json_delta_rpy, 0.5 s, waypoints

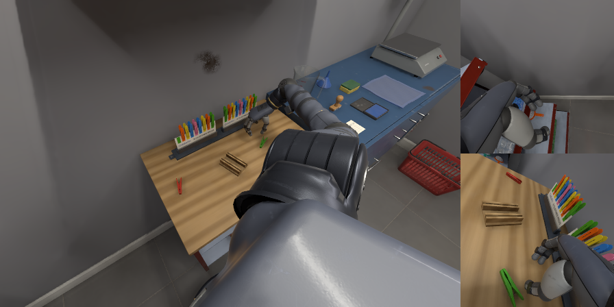R 310 -638 54, -5 6 -100, 80 60 0, 37, tips 15 21 125, 24 73 125, 6 73 126, -10 41 66, -22 39 59. L 551 349 211, 0 0 -100, -98 -19 0, 36, tips 15 -21 124, 24 -72 125, 6 -73 125, -10 -40 66, -21 -39 60. Base. Head -58 52. Camera 90 -65 664, 33 -53 -79, -85 -53 0

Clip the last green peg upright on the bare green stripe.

{"right": {"position": {"x": 0.5, "y": -1.0, "z": -19.1}, "rotation": {"roll": -0.2, "pitch": -0.2, "yaw": 9.8}, "thumb": {"thumb_x": 0.1, "thumb_y": 0.1, "thumb_z": 0.0}, "index": {"index_x": -0.3, "index_y": 0.5, "index_z": -0.1}, "middle": {"middle_x": 0.0, "middle_y": -0.1, "middle_z": 0.0}, "ring": {"ring_x": 0.0, "ring_y": 0.0, "ring_z": 0.2}, "little": {"little_x": 0.5, "little_y": 0.3, "little_z": -0.5}}, "left": {"position": {"x": 0.0, "y": 0.4, "z": -0.1}, "thumb": {"thumb_x": 0.0, "thumb_y": 0.5, "thumb_z": 0.0}, "index": {"index_x": 0.0, "index_y": 0.1, "index_z": -0.1}, "middle": {"middle_x": 0.0, "middle_y": -0.1, "middle_z": 0.0}, "ring": {"ring_x": -0.1, "ring_y": -0.1, "ring_z": -0.4}, "little": {"little_x": 0.3, "little_y": 0.0, "little_z": 0.0}}}
